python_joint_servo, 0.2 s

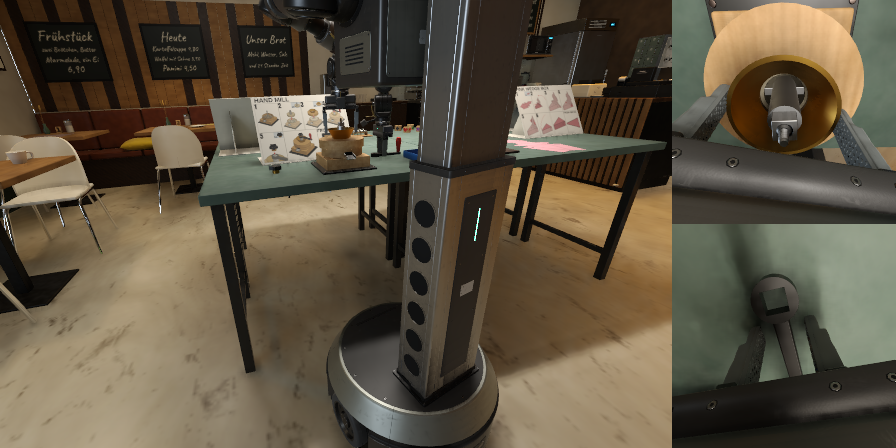R joints 88 31 -125 86 -54 1 -110, 541 -293 793, 0 0 -100, 97 -23 0, 42. L joints 101 -8 -114 91 -64 10 -19, 468 -37 921, 0 0 -100, -47 -89 0, 102. Torso joints 757. Base. Camera -562 578 1049, 80 -45 -40, -50 -86 -4
right.servo_j([1.539, 0.538, -2.174, 1.505, -0.950, 0.012, -1.927])
right.gripper.move(0.042)
left.servo_j([1.764, -0.139, -1.996, 1.583, -1.114, 0.182, -0.331])
left.gripper.move(0.102)
torso.move(0.757)
base.move(0.000, 0.000, 0.000)

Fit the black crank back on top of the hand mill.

right.servo_j([1.538, 0.535, -2.173, 1.505, -0.950, 0.012, -1.925])
right.gripper.move(0.002)
left.servo_j([1.761, -0.139, -1.997, 1.584, -1.114, 0.180, -0.330])
left.gripper.move(0.110)
